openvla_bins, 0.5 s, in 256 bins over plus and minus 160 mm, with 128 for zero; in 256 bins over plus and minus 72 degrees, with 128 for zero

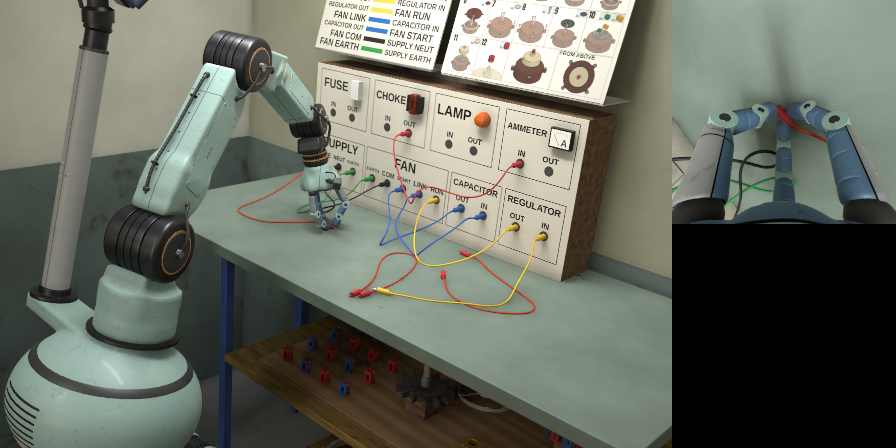R -19 -3 1832, 18 93 33, -98 16 8, 13, tips 0 -17 146, 12 6 147, -12 7 147. Base. Camera 630, 7 -94 -34

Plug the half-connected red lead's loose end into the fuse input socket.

129 115 124 128 128 128 0 128 131 127 123 125 126 133 125 125 128 128 128
